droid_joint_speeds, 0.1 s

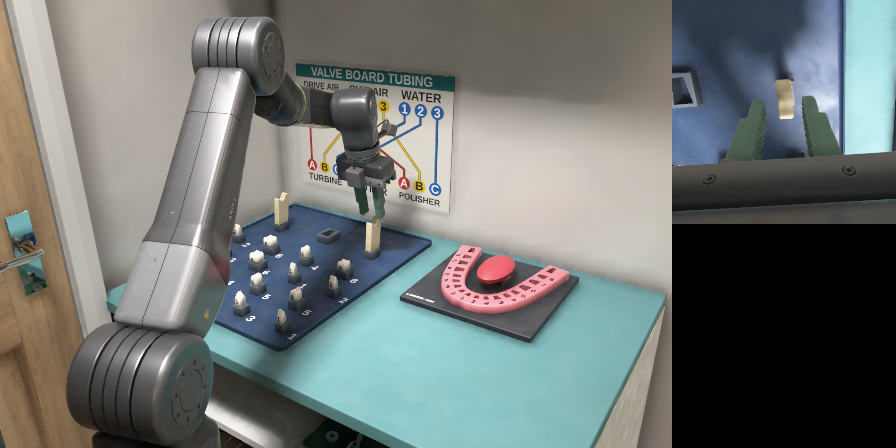R joints -19 52 54 -5 62 22, 738 142 111, 21 -1 -98, -3 -100 0, 30. Torso joints 453. Base. Camera -256 -512 595, 73 55 -40, 59 -81 -4

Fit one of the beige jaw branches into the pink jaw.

[0.00, 0.03, 0.04, 0.00, -0.07, 0.01, 0.73, -0.001, 0.000, 0.000, 0.00]
